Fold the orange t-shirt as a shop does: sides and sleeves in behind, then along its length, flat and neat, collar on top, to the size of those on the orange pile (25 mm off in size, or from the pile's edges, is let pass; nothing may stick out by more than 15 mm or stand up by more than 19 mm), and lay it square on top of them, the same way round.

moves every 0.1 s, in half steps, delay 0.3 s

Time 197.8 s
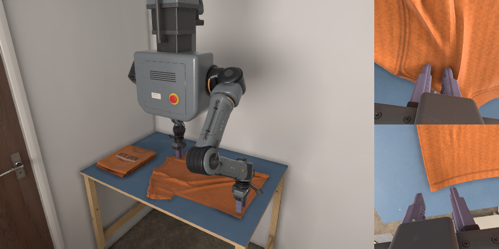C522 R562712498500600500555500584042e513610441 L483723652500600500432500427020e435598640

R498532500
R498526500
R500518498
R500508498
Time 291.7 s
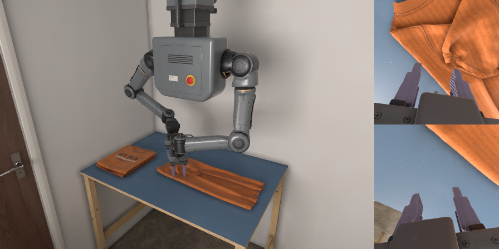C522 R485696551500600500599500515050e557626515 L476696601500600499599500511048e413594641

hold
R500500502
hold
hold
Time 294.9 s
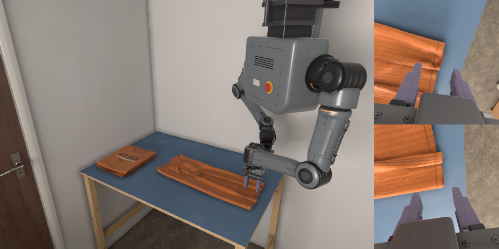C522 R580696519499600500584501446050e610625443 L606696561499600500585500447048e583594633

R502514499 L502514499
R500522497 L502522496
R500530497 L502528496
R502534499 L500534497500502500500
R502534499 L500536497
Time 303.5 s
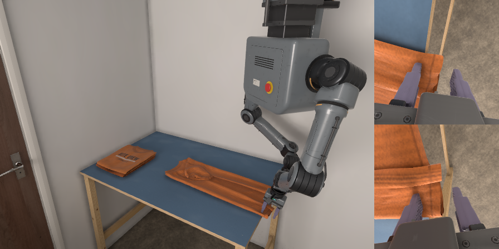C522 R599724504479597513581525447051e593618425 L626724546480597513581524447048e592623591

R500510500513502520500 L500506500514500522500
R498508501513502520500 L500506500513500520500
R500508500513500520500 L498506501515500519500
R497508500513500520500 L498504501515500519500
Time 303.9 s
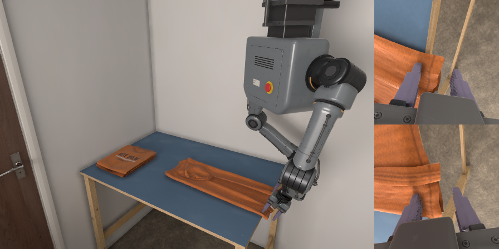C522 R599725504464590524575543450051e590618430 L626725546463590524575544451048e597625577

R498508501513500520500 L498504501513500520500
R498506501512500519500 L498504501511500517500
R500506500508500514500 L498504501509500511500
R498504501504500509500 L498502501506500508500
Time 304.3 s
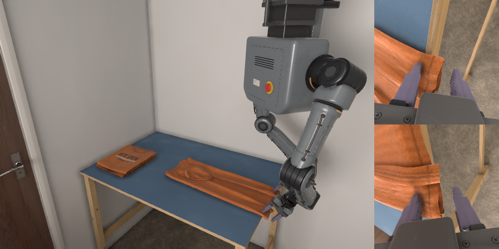C522 R598726504450580533567560456051e593621436 L625726546450580533567560456048e607624566

hold
hold
L497502500500500500500
R500502500500500500493 L500500500500500500493
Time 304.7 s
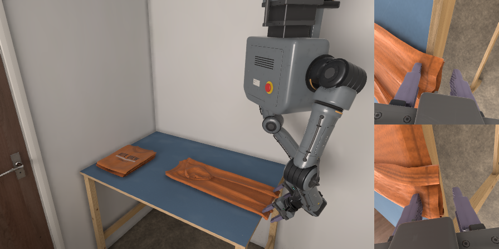C522 R598727504444575537562567459051e598623439 L625726546444575536563566459048e613622562

L500500500
L498500501
R500500500499500498500
hold
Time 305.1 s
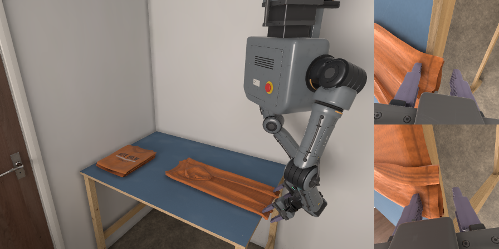C522 R598727504444574537562567459050e598623439 L625726546444575536563566459048e613622562

R498502501
R498502501499500498492 L497500500500500500493
R497500502 L496498501
R495498504500500500493 L495496504500500500492
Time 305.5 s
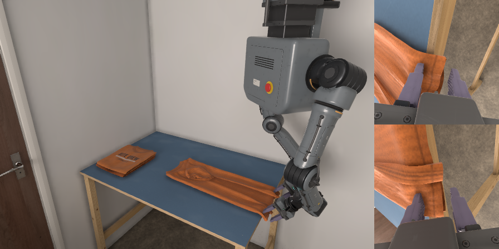C522 R598727504444574537562567459044e598622439 L625726546444575536563567459041e613622562

R494496505 L495496504
R495494504500500500490 L495496504500500500493
R494494505500500500490 L495494504
R495494504500500500494 L495494504500500500493
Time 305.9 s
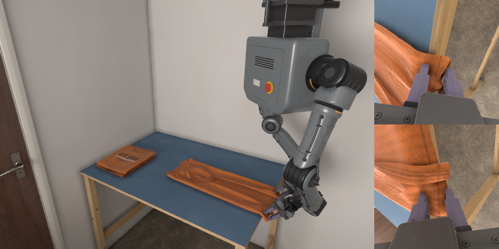C522 R598726505444575537562567459029e597622439 L624725546444575537563567459026e611623562

R495494504 L497494502
R494494502500500500495 L495494504500500500496
R495494504 L495494504
R495494504500500500495 L495494504500500500495
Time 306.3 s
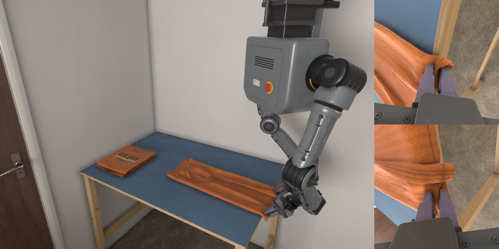C522 R597725505444575537562567459013e595622439 L624724547444575536563566459012e609624563

R497494502 L497494502
R497494502 L496496501
R497496502 L496496501
R497496502 L497496502
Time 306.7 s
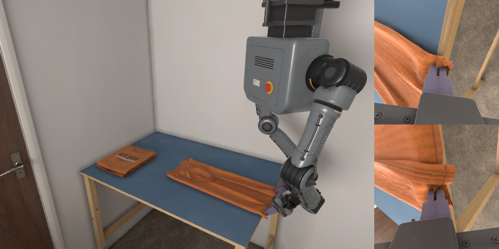C522 R596723506444575537562567459002e594621439 L623723548445575536563566459003e606624564

hold
L500498500
hold
hold
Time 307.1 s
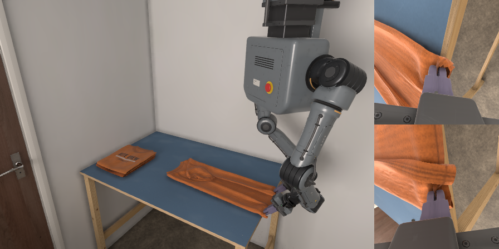C522 R595722506444575537562567459002e593621438 L622722548444575536563566459003e605624564

R498500501
hold
hold
hold
R498500501500500500512 L500500500500500500511
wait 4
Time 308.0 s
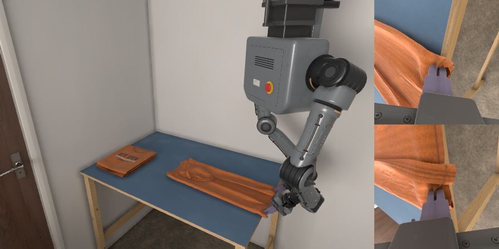C522 R595722506444575537562567458002e593621438 L622722548444575536563566459003e605624564

hold
hold
hold
hold
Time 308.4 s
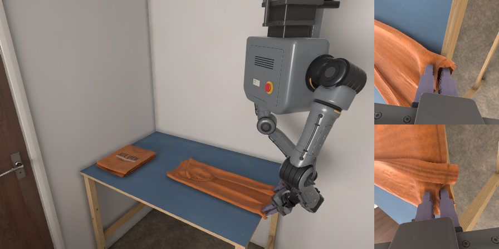C522 R595722506444575537562567459014e593621438 L622722548444575536563566459014e605624564

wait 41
R500500500500500500514 L500500500500500500514
hold
hold
hold
hold
hold
R500500500500500500514 L500500500500500500514
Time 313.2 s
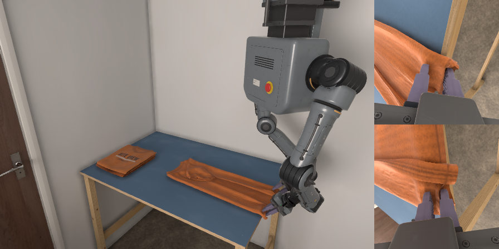C522 R595722506444575537562567459024e593621438 L622722548444575536563566459028e605624564

hold
hold
hold
R500500500500500500513 L500500500500500500513
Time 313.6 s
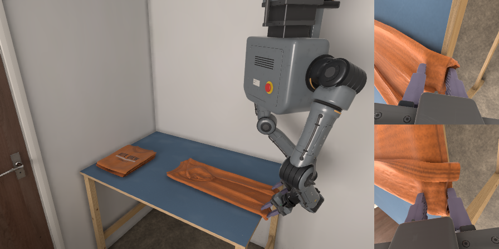C522 R595722506444575537562567459042e593621438 L622722548444575536563566459042e605624564

hold
hold
hold
R500500500500500500511 L500500500500500500511
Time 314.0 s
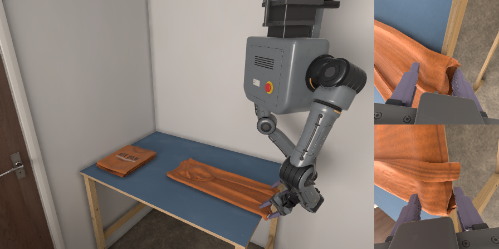C522 R595722506444575537562567459055e593621438 L622722548444575536563566459055e605624564

hold
hold
hold
R502500499 L502502499
R503502498 L503502498
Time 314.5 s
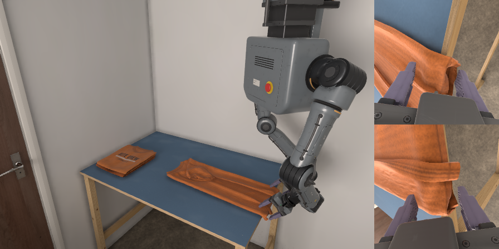C522 R595722506444575537562567459066e593621438 L622722548444575536563566459066e605624564

R506504495501500502500 L506504495501500502500
R506508495 L508508494
R508508497501500502500 L509510496501500502500
R506510498502500503500 L505512496501500504500
R504510499 L503512498502500503500
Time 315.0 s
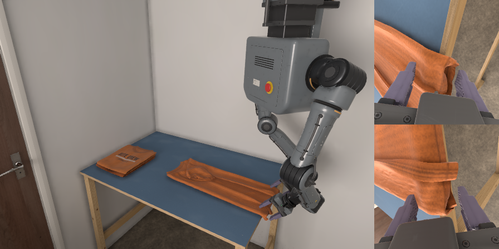C522 R596723506444574537562567459066e595622439 L623723547444574537562567459066e608624563

R503510498501498502500 L503510498501500502500
R500510500501498502500 L500510500501500502500
R498510501502500503500 L500510500501500502500e526490488
R497508500 L500508500501500502500e523490487
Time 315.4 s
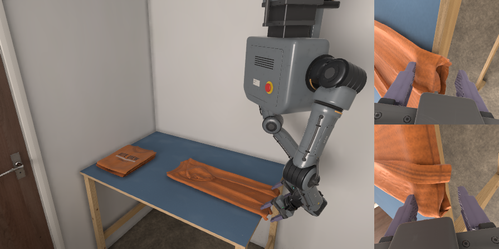C522 R597725505443573538561569460066e598623440 L624725546442572538561569460066e613622561

R500506500 L500506500501500502500e511496491
L498504501e505498496
Le502500499
hold
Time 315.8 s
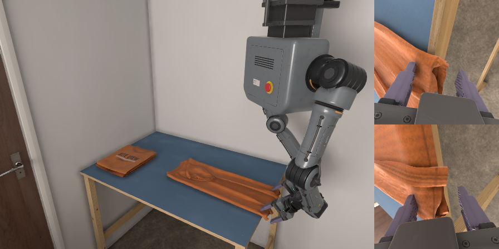C522 R597727505441571538560570461067e600623441 L624727546441571539560570461066e618620559

hold
hold
hold
hold
